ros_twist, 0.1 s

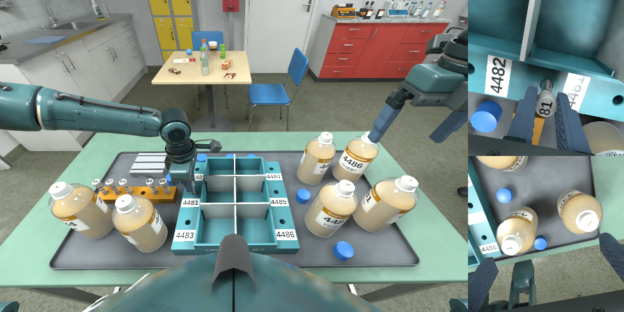R 382 -329 315, 0 0 -100, -1 -100 0, 110. L 433 128 91, 0 0 -100, -100 -1 0, 20. Base. Head 0 45. Camera 111 0 531, 71 0 -71, 0 -100 0

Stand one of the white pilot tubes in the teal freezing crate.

right_twist: {linear: {x: 0.000, y: 0.000, z: 0.000}, angular: {x: 0.00, y: 0.00, z: 0.00}}
right_gripper: {position: 0.110}
left_twist: {linear: {x: 0.000, y: 0.000, z: 0.000}, angular: {x: 0.00, y: 0.00, z: 0.00}}
left_gripper: {position: 0.015}
cmd_vel: {linear: {x: 0.000, y: 0.000}, angular: {z: 0.00}}
head: {pan: 0.00, tilt: 0.00}
